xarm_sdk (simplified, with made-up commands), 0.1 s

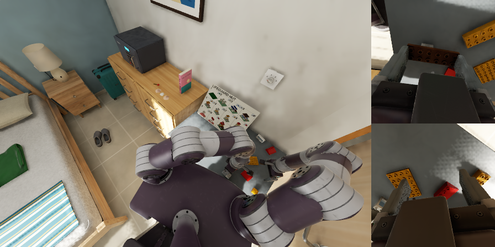R 379 -371 80, -1 1 -100, -95 -31 0, 94. L 294 -150 90, 1 -2 -100, 92 -39 1, 89. Base. Camera 4 27 937, 48 23 -85, 43 -90 0
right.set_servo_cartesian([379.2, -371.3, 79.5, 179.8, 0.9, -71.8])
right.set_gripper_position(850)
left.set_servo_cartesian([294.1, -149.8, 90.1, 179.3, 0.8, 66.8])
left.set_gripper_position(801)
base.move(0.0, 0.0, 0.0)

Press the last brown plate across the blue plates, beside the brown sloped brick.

right.set_servo_cartesian([379.1, -371.7, 79.5, 179.8, 0.9, -71.8])
left.set_servo_cartesian([342.9, -95.6, 90.2, 179.4, 0.1, 70.8])
left.set_gripper_position(705)
base.move(-0.1, 0.0, 0.0)
